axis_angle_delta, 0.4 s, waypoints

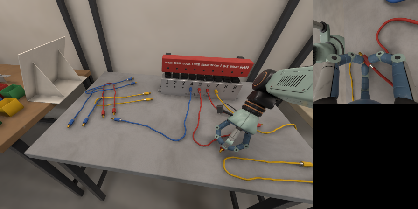R 370 19 899, -41 38 -83, 70 -45 -55, 14, tips 0 -14 131, 14 7 132, -14 6 132. Base. Camera 92 222 1318, 75 11 -66, 14 -99 0

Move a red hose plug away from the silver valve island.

position: -0.1 0.4 0.1; rotation: 0.00 0.00 -1.00 1.7; gripper: 0.1; thumb: 0.0 0.2 -0.1; index: -0.8 -0.3 -0.5; middle: 0.9 -0.2 -0.5
base: 0.0 0.0 0.0
